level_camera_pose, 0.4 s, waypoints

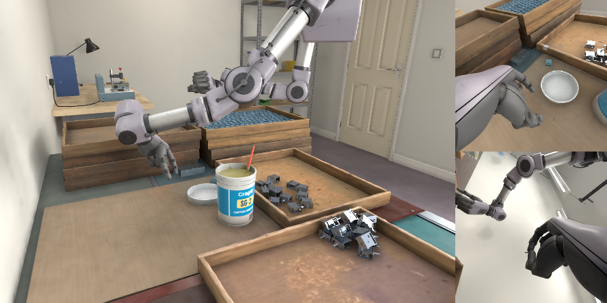R -159 151 1210, -92 5 -40, 32 -52 -79, 0, tips 15 41 108, 21 50 109, 5 44 65, -12 41 58, -28 39 53. L -176 370 866, 36 91 -21, -3 -21 -98, 31, tips 15 -15 124, 23 -78 126, 5 -43 74, -11 -40 66, -27 -37 60. Base. Camera 476, 0 33 95, 100 0 0
R460538553408505460532448421000t500500500i500500500m500500500r500500500l500500500 L456593466536591479497479402031t500500500i500500500m500500500r500500500l500500500 B500500500

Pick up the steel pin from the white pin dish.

R460538552408505460532448421000t501503499i500496498r500500501 Lr500500501l500500501 B507466410
